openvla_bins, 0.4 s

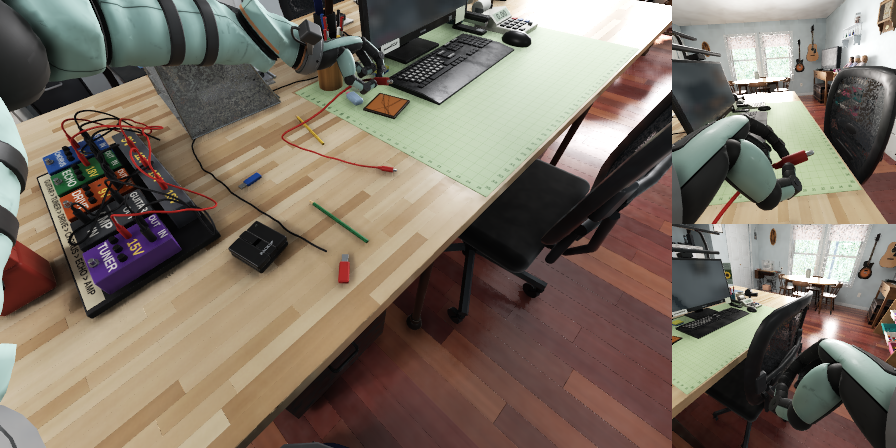R 520 -40 220, -44 17 88, 65 -62 44, 0, tips 14 34 90, 16 44 91, 6 37 57. L 71 -233 508, 71 60 36, -49 79 -36, 1, tips 15 -29 90, 17 -48 91, 5 -38 53. Base. Head 16 38. Camera 480, -7 -63 -78

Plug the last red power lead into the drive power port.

128 128 128 128 128 128 0 128 128 128 128 128 128 128 128 128 128 90 79 163 157 114 0 129 124 125 129 132 125 128 128 128 128 128 128 128 128
